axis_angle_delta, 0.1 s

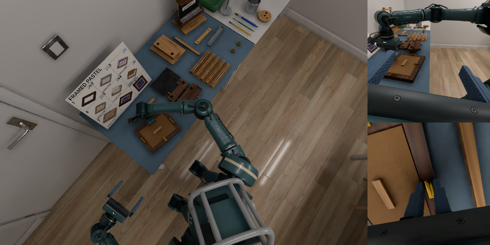R 580 -210 39, 0 0 -100, 96 -28 0, 16. L 398 134 225, -6 -100 -7, -98 8 -20, 110. Base. Camera 250 -77 1154, 13 -20 -97, -84 -55 0

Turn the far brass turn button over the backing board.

right position: 0.0 0.0 0.0; rotation: 0.02 -0.02 1.00 0.3
base: 0.0 0.0 0.0
